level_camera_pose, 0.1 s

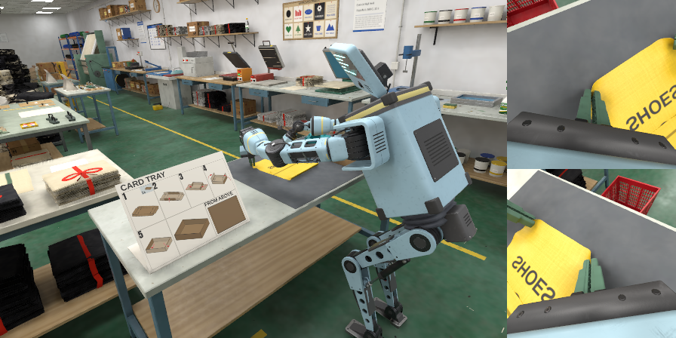R 109 656 1747, -65 76 -8, -2 8 100, 2. L -38 657 1605, 7 93 35, 100 -8 1, 5. Base. Camera 1474, -2 40 92, 100 5 0
R527664687435576492498508600002 L491664651507593535600492501005 B500500500

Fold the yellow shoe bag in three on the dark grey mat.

R527665686436576492498508600001 L491665651508594534600491502000
